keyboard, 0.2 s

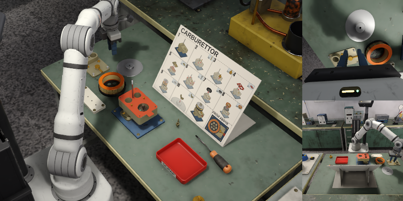R -172 1188 1409, -1 100 -1, 45 0 -90, 28. Base. Camera 1292, 0 73 68, 100 0 0

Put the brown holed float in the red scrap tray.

> d37 r11 s24 e4
